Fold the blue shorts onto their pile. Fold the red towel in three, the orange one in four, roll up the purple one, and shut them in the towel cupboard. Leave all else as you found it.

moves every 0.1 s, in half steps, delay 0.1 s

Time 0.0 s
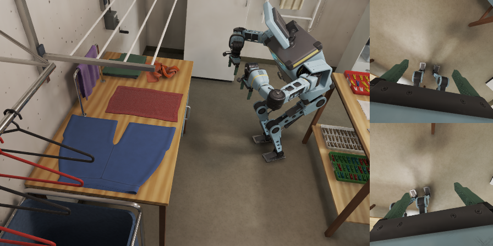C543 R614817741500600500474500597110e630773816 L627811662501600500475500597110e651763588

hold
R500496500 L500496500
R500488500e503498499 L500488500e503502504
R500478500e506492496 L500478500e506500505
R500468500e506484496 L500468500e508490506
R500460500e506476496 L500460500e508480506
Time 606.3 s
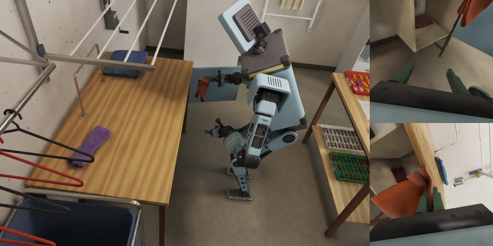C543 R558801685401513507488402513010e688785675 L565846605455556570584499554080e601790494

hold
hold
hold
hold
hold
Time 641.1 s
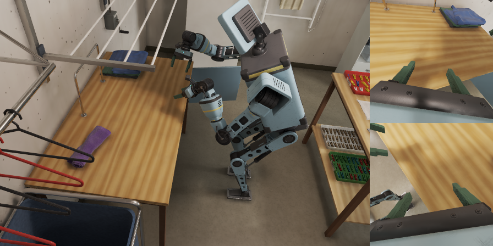C543 R506768660474587457414500551103e577763713 L507772603432562541552500586080e577797543

hold
hold
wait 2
B503504502
B508508505
B513513508
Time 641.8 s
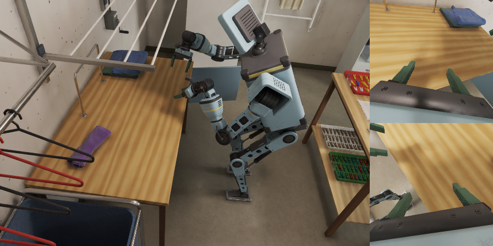C543 R506768659474587457414500551103e577763712 L507771602432561540551500586080e577797542

B517517511
B521521513
R499500497 B524524515
B527528516
B529531518
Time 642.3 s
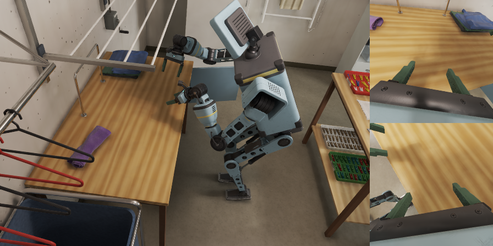C543 R491768643477587456412500547103e561763701 L495772586430562537547500588080e569797531

B532533520
B534535522
B536537522
B537538523
B537538523
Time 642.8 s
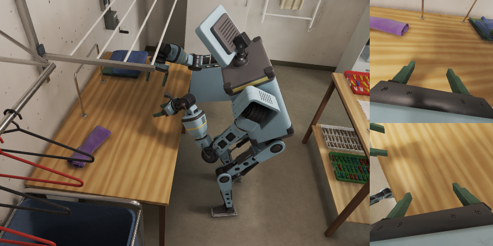C543 R468768614480587454408500540103e534763678 L476772558428562532540500592080e555797509

B537539524
B537539523
B536538523
B535536522
B533534521
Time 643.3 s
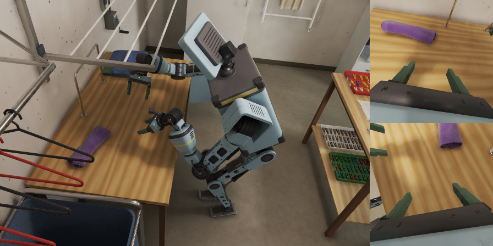C543 R445768579484587453405500532103e506763649 L458772524425562525532500595080e541797482

B531532519
B528529518
B526526516
B522523514
B519519511
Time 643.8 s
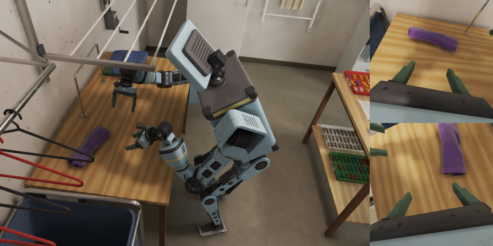C543 R430768551488587452403500525103e484763624 L447772497424562520525500597080e532797460

B515515509
B511511507
B506506504
hold
hold
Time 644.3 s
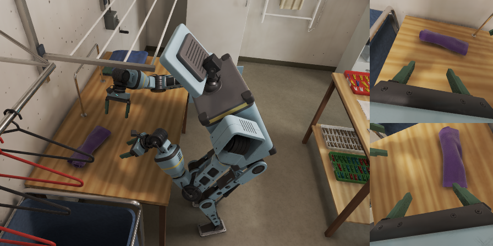C543 R424768540489587452403500522103e476763612 L443772486423562518523500597080e528797450

hold
hold
hold
hold
hold
R479508488503502499503
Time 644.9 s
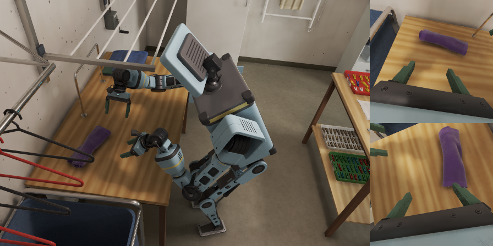C543 R424768541489587451403500523103e476763613 L443772487423562518523500597080e528797451

R456516475505504498504
R448520469508504497500
R450520470508504497500
R450520470507504499500
R450520470507506499503
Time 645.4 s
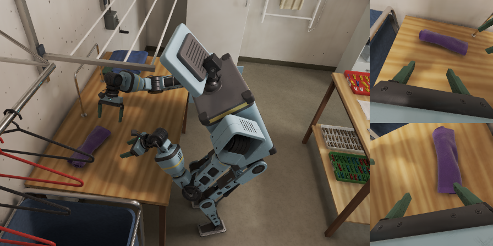C543 R414772535490589456403501525107e471760604 L443772487423562518523500597080e528797450

R450518470509506500500
R448520469509506500500
R449528467510506498500
R448536465511508496500
R450536465511510496500
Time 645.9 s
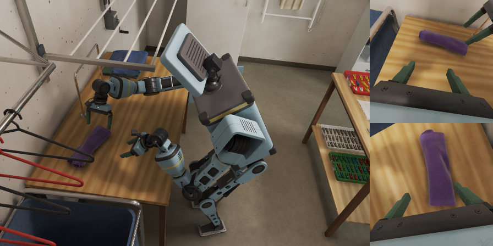C543 R401779527489593464405500530110e465752589 L443772487423562518523500597080e528797450

R451534468511510496500
R468524478509506500500
hold
R497502501
hold
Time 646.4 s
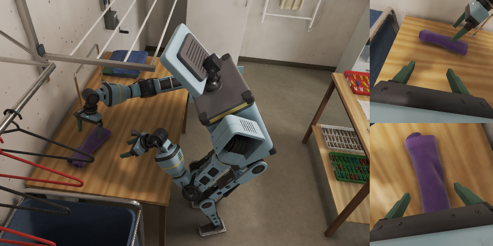C543 R391786520490596473406500535110e463743573 L443772487423562518523500597080e528797450

hold
R499512497
R500528496
R500538496
R500538496
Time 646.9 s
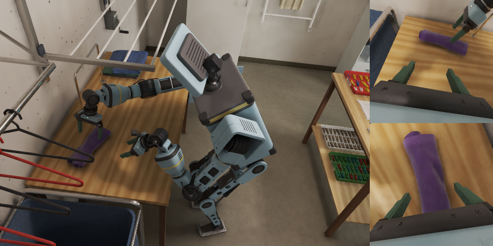C543 R391789520489596473406500535110e464744573 L443772487423562518523500597080e528797450

R500538496498500499500
R500538496
R500532496
R501526498
R499522502
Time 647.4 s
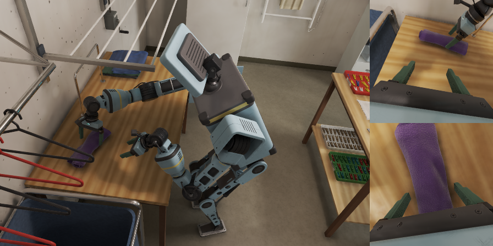C543 R391799519490596472406500535110e465747570 L443772487423562518523500597080e528797450

R499522502
R500516500
hold
hold
R500500500500502500491
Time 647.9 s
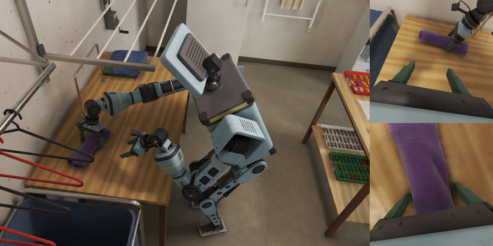C543 R391803519490596472406500535110e465748569 L443772487423562518523500597080e528797450

hold
hold
hold
R500500500500500500492
hold
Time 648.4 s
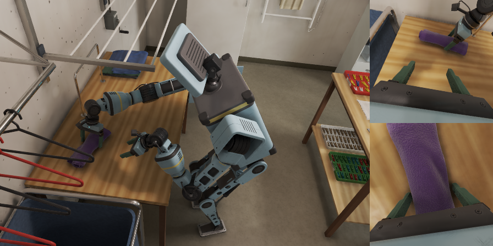C543 R391803519490596472407500536094e465749570 L443772487423562518523500597080e528797450

R500500500500500500490
hold
hold
hold
R498500499500500500490
R498500499500500500490
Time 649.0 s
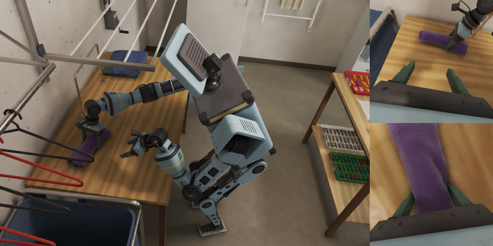C543 R391803519490596472407500536083e465749570 L443772487423562518523500597080e528797450

hold
hold
R500500500500500500490
R500500500500500500490
R500500500500500500503
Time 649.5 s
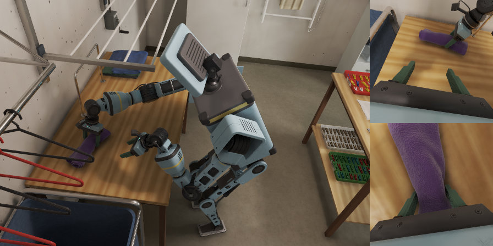C543 R391803519490596472407500536063e465748569 L443772487423562518523500597080e528797450

hold
R500500500500500500490
hold
hold
hold
